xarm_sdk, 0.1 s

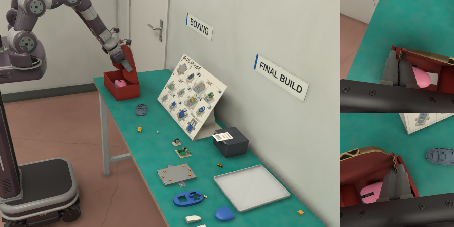R 566 -105 978, 56 -10 -82, -19 -98 -1, 4. L 562 77 974, 57 10 -82, 19 -98 2, 7. Base. Camera 84 -1668 1698, 37 77 -52, 92 -40 6
right.set_servo_cartesian([566.0, -105.1, 978.0, -179.3, -34.4, -11.3])
right.set_gripper_position(35)
left.set_servo_cartesian([561.8, 76.7, 974.2, 178.9, -35.1, 11.8])
left.set_gripper_position(61)
base.move(0.0, 0.0, 0.0)

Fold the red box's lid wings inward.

right.set_servo_cartesian([545.2, -103.0, 961.1, -179.1, -36.4, -10.4])
right.set_gripper_position(44)
left.set_servo_cartesian([542.4, 73.7, 958.4, 178.8, -37.2, 10.9])
left.set_gripper_position(40)
base.move(-0.1, 0.0, 0.0)
